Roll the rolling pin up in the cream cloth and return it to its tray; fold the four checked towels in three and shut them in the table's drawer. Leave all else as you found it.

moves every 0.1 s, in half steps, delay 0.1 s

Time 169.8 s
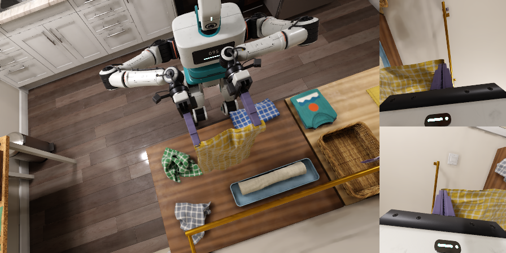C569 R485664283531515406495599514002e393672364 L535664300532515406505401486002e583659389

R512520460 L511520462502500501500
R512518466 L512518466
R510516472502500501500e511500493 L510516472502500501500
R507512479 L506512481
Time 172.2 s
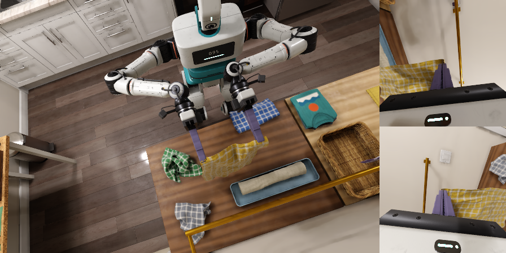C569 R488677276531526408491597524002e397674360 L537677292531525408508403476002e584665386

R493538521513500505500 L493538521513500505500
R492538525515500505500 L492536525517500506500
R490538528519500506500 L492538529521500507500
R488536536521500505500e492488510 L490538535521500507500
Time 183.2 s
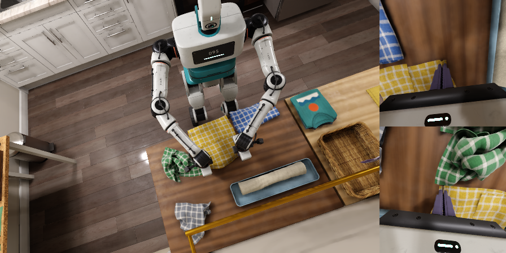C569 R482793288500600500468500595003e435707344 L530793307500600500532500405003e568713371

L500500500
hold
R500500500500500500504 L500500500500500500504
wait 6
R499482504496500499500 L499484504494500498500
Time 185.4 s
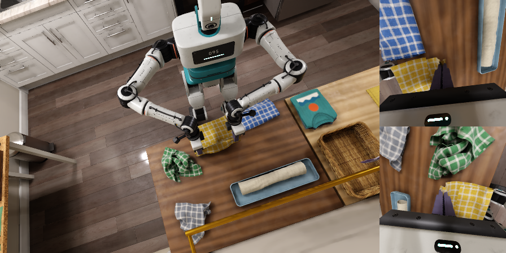C569 R475769308509596472470529591003e399689354 L524771325509596472530471409003e586698376

R481502557491500497500 L483500549489500494500
R481508557491500497500 L482508551491500495500
R481510557489498496500e464504526 L484510552489500496500
R481514555489498496500 L485512550489500496500
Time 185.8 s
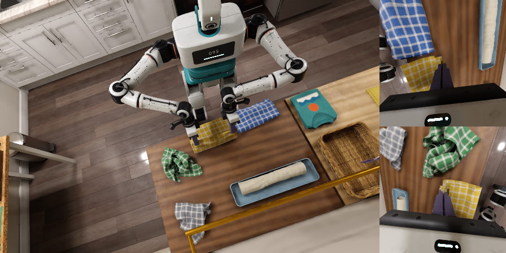C569 R471769320512592464471538588003e390690360 L521772336512592464529462412003e585697376

R484516552489500496500 L486514546491500497500
R484524547491500497500 L486520542491500497500
R486530542492500499500 L487526538491500497500e474506489
R486538540492500499500 L488532536492500497500e468510489
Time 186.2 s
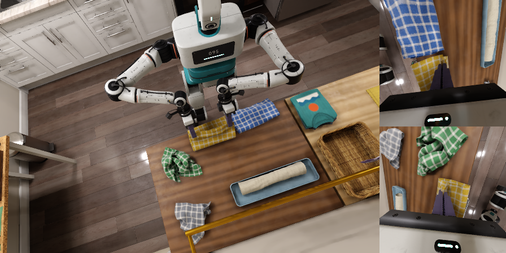C569 R467774331515589456471546584003e384694363 L518775346514589456528454416003e580699374

R488544536492500497500 L489538532492500497500e470524488
R486552533492500497500 L490544530492500497500
R490550528492500497500 L491542526492500497500
R496532518 L494528517494500498500
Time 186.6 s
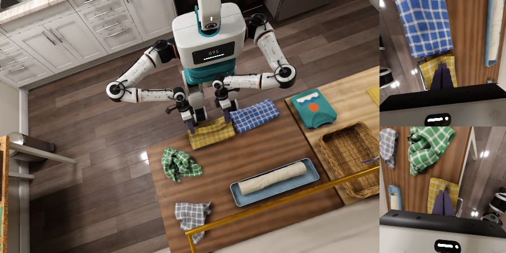C569 R464784339516586451472551581003e383702364 L515784353516586451527448419003e574705372

hold
hold
hold
hold
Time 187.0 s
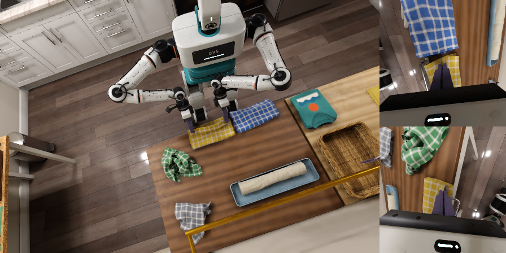C569 R464786340517585450473552581003e383703364 L515786354517585450527447420003e573706371

R500500500498500499500
hold
hold
hold
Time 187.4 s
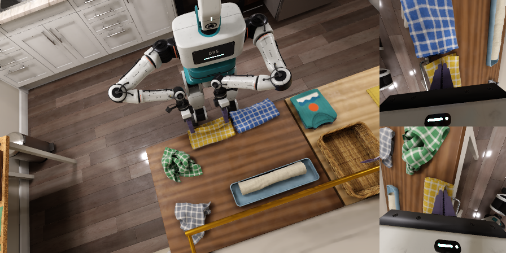C569 R464786340517585450473553580003e383703364 L515786354517585450527447420003e573706371

R497498501511500504512 L499500502511500504512
R499496502523500508527 L499498504523500506527
R501494503526500509500 L497496503527500507500
R502496505526500509531e520466484 L494496504526500509529
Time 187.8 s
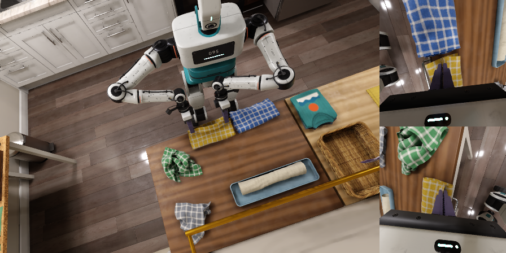C569 R464786340513591461470541586024e384699363 L514786355514591462529459413026e578705373

R502498507526500509500 L494496506526500509500
R504498508528500510503 L494498506528500510503
R503498510529500508500 L492498506528500510500
R502498511528500510503 L491498508528500510504
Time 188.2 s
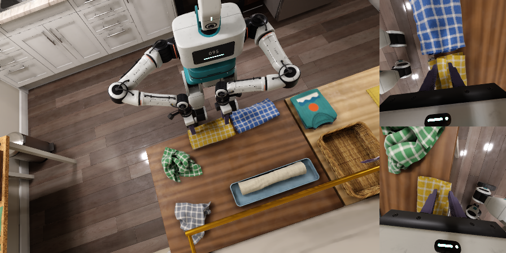C569 R464785342506598481468520593037e389694359 L513785356507598482531481407036e582706374

R504498512530500510500 L491498508528500510500
R507500511528500510500 L492500506526500509500
R506512508517500506500 L490512503517500506500
R504524506 L491522501
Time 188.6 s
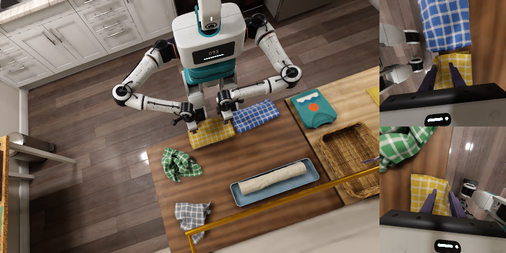C569 R466786344500600500468500595040e396693355 L511786357500600500532500405040e583709375

R502528507 L493526502
R502526507 L494526504
R502518507 L496516507
R498508512 L496506511e496498499
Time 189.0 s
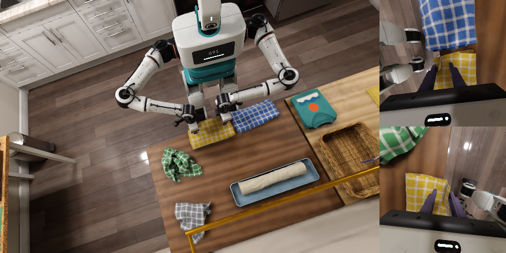C569 R466791346500600500468500595040e397696354 L509791358500600500532500405040e582712375

R495500515 L494502517e496496499
R494500519 L493500521e496500499
R493500521 L492500525e496502499
R492500523 L493500527e496502499
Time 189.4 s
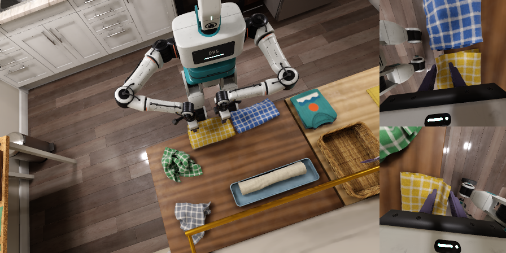C569 R465791350500600500468500595040e395696355 L508791363500600500532500405040e581711374

R492498525 L490500528e494502498
R490500528 L489500532e494504498
R491500526 L490500530e492502497
R492496523 L493498525
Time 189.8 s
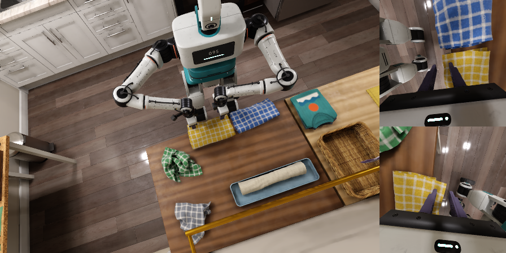C569 R463791355500600499468500595040e393696357 L506791369500600500532499405040e580712374

R494484511 L495484513
R495468502e489476509 L499468504
R496446499 L500446500
R496434501 L500436500
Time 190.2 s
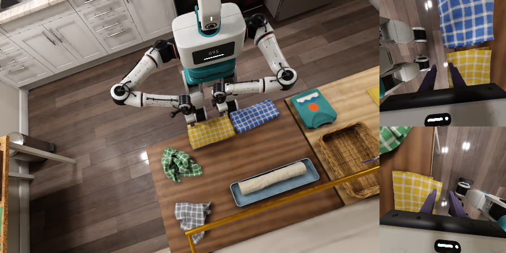C569 R462784357500600499468501595040e390692359 L505784371500600500532500405040e580708374

R496456501 L500456500
R498486499 L500484500
hold
R500500500
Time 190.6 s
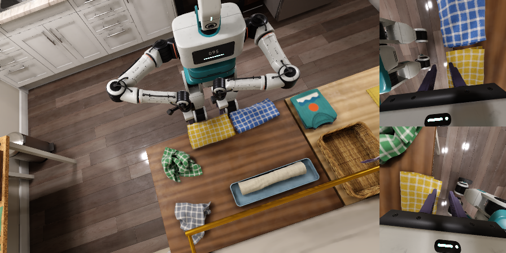C569 R461778356500600500468500595040e389690360 L505778371500600500532500405040e580705373

R501500496
R507504468
R514508441
R517510432
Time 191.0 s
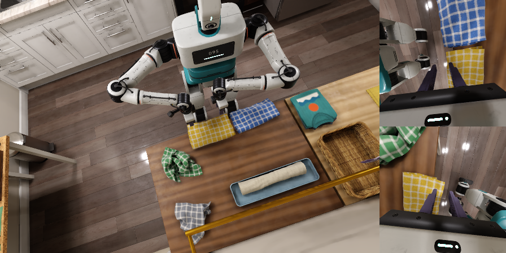C569 R463779350500600500468500595040e391690358 L505778371500600500532500405040e580705373

R518510436
R516512442e522500484
R516514446e529500483
R515518450
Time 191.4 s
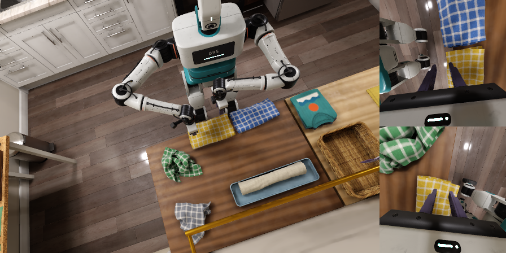C569 R466782337500600500468500595040e397691354 L505778371500600500532500405040e580705373

R516522453
R512524460
R510524470
R506524483
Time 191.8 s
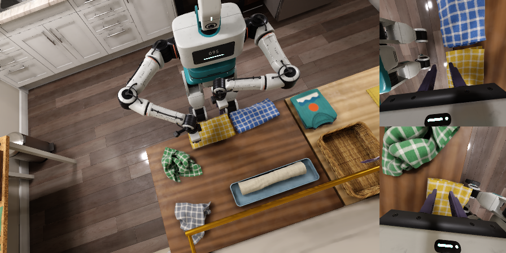C569 R469787329500600500468500595040e402694351 L505778371500600500532500405040e580705373

R503522492
R501518498
R501514498
R502508494
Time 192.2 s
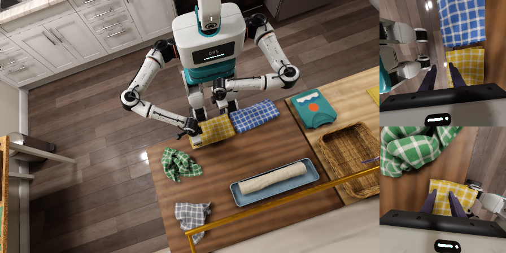C569 R470791327500600500468500595040e403697351 L505778371500600500532500405040e580705373

R504504489
R506500483
R507500479
R508500475
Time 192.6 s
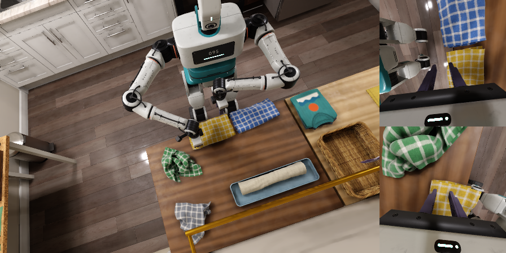C569 R471791324500600500468500595040e405697350 L505778371500600500532500405040e580705373

R508500477
R506500483e515496494
R503498486
R501490490
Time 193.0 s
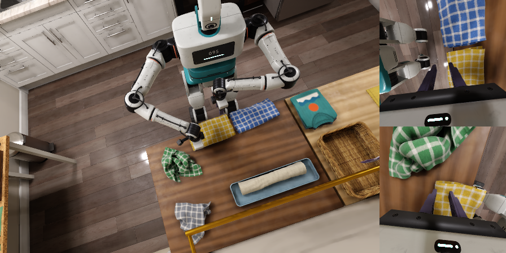C569 R472791320500600500468500595040e408697349 L505778371500600500532500405040e580706373

R502480494
R501470498
R500466500
R500478500
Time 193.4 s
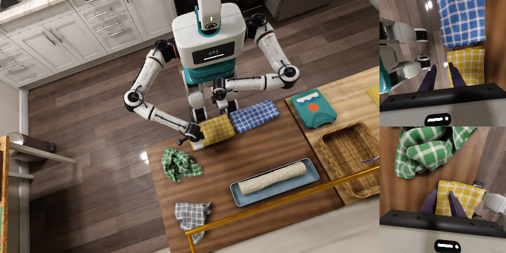C569 R472786319500600500468500595040e407695349 L505778371500600500532500405040e580705373

R501492498
hold
R500500500
R498500506
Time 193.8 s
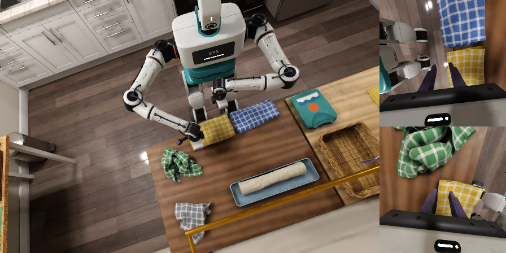C569 R472785319500600500468500595040e407694349 L505778371500600500532500405040e580705373

R493504533
R487506557
R487510557e477494511
R490514543
